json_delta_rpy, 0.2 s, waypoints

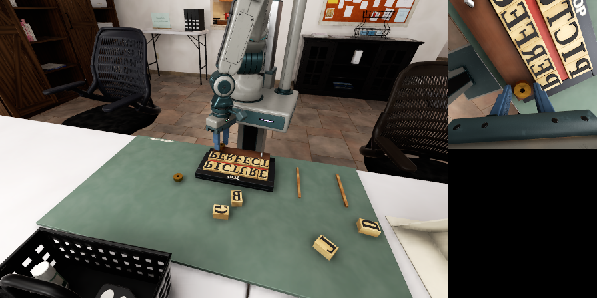R 358 12 64, 0 0 -100, 97 -26 0, 38. Base. Camera 927 263 476, -75 -32 -57, -40 92 1

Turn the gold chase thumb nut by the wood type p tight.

{"arm": {"position": {"x": 0.0, "y": 0.2, "z": 0.6}, "rotation": {"roll": 0.0, "pitch": 0.0, "yaw": 31.5}}}
